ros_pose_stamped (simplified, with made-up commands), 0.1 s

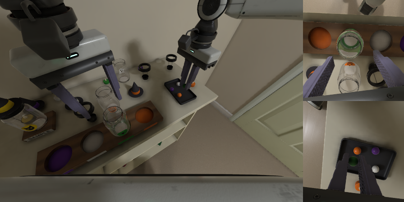R 472 -148 1005, 0 0 -100, 85 52 0, 21. L 316 138 1076, 1 0 -100, -66 75 -1, 86. Base. Head 0 52. Camera 145 -1 1308, 61 0 -79, 0 -100 0
right_pose: {position: {x: 0.4723, y: -0.1475, z: 1.0049}, orientation: {x: 0.488, y: 0.873, z: 0.001, w: 0.002}}
right_gripper: {position: 0.0207}
left_pose: {position: {x: 0.3159, y: 0.1383, z: 1.0763}, orientation: {x: -0.353, y: 0.936, z: -0.002, w: 0.002}}
left_gripper: {position: 0.0860}
base: {forward: 0.0000, left: 0.0000, turn_left: 0.000}
head: {pan: 0.000, tilt: 0.909}

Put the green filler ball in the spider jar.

right_pose: {position: {x: 0.4455, y: -0.1032, z: 1.0191}, orientation: {x: 0.448, y: 0.894, z: -0.001, w: 0.003}}
right_gripper: {position: 0.0189}
left_pose: {position: {x: 0.3309, y: 0.1829, z: 1.0967}, orientation: {x: -0.344, y: 0.939, z: 0.000, w: 0.003}}
left_gripper: {position: 0.0800}
head: {pan: -0.002, tilt: 0.907}
